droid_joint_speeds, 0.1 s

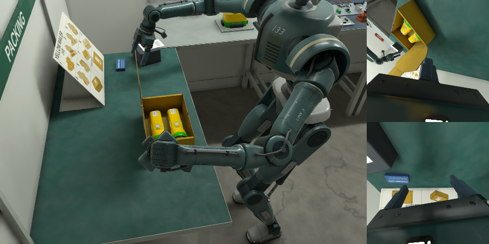R joints 55 59 -52 85 69 -72 3, 567 -381 915, 38 10 -92, -29 96 -2, 106. L joints 59 42 -32 59 99 -96 -39, 572 291 998, 8 -74 -67, 77 47 -43, 0. Torso joints 402. Base. Camera 607 987 1737, -13 -73 -67, -98 19 -1

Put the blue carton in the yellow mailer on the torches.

[0.21, -0.34, 0.06, -1.04, -0.16, 0.14, -0.13, 0.04, 0.00, 0.00, 0.00, 0.00, 0.00, 0.00, 0.00, 1.00, 0.000, 0.000, 0.000, 0.00]
